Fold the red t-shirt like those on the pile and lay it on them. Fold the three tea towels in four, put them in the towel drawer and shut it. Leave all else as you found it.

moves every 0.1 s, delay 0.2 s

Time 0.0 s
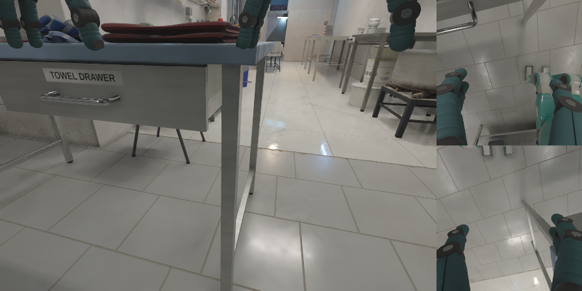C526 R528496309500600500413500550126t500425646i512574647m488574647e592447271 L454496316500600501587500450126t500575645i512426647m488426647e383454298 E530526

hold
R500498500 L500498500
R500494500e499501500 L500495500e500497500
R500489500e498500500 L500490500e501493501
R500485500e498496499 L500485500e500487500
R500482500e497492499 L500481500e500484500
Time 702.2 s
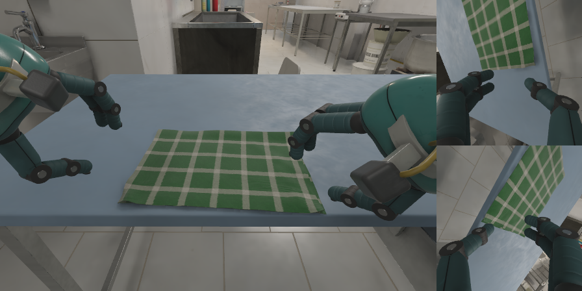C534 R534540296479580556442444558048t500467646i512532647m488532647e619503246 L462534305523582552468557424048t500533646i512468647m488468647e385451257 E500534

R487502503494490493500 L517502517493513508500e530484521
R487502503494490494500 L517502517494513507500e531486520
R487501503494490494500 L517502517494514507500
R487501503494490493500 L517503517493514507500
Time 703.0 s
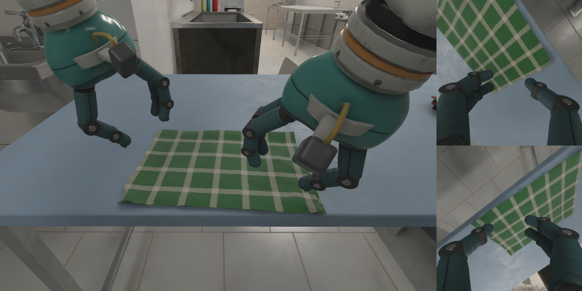C534 R523541298485593535415470544050t500466646i512532647m488533647e604497263 L475535318520594526432532435049t500534646i512467647m488467647e407442271 E500534

R487502502494490493500 L518503516493514507500
R486502502494490494500 L518503516494514507500
R488502502495492495500 L518505513496514505500
R490504501496494497500 L518508510498514503500
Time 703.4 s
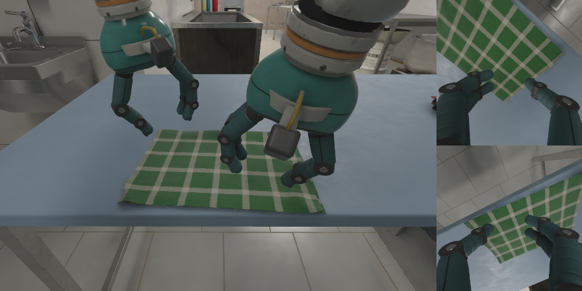C534 R517542299490597524407483532050t500466646i512532647m488533647e595494269 L482536325513598513417517448049t500534646i512467647m488467647e421447278 E500534

R490505500497494498500 L518509509499514503500
R490505499497494498500 L518509509499515503500
R490504500496494498500 L519509509498515502500
R490504500496494498500 L519509509498514502500e530514503
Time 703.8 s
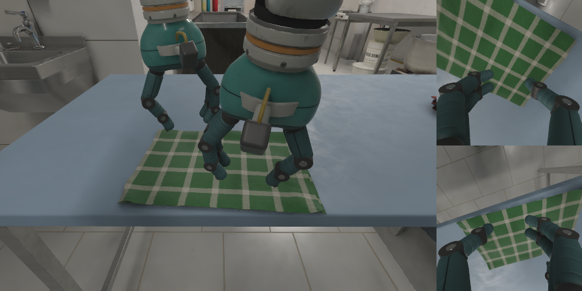C534 R512543299494598517403490523050t500466646i512532647m488533647e589493273 L490539330508600506406510466049t500534646i512467647m488467647e433454282 E500534

R490505500496494498500 L519510509498514503500
R490505500497494498500 L518508509499515503500
R490504500497494498500 L519508509499515502500
R491504500496495498500 L517508508499513502500
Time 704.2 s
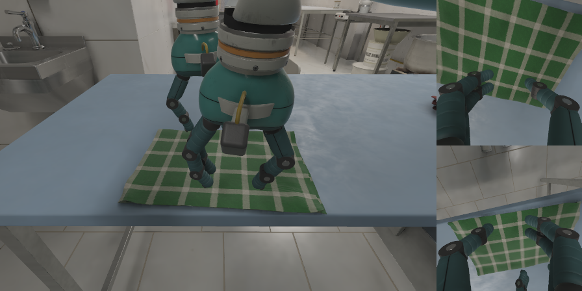C534 R507545299496599509401495513050t500466646i512532647m488533647e581493275 L500543334504600500401504491049t500534646i512467647m488467647e450463283 E500534

R495503500497497499500 L511506504499508502500
R498501500
hold
hold
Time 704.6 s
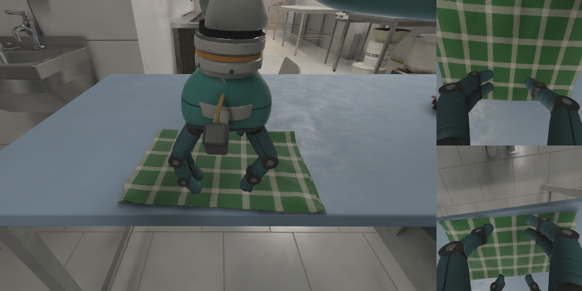C534 R504547299497600505400497507050t500466646i512532647m488533647e578493276 L505546337502600498400502506049t500534646i512467647m488467647e460469281 E500534

B501500500
B508500500
B518500500
B522500500
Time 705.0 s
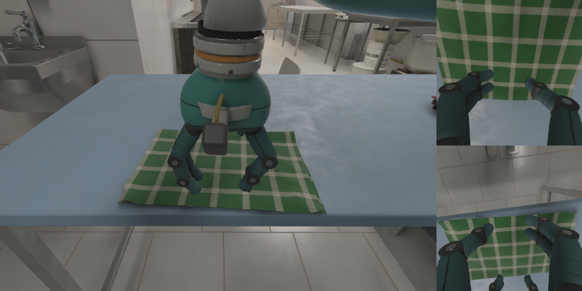C534 R504547299497600505400497507050t500466646i512532647m488533647e578493276 L505546337501600498400501506049t500534646i512467647m488467647e460469281 E500534

R500502503500500500500 B516500500
hold
hold
hold
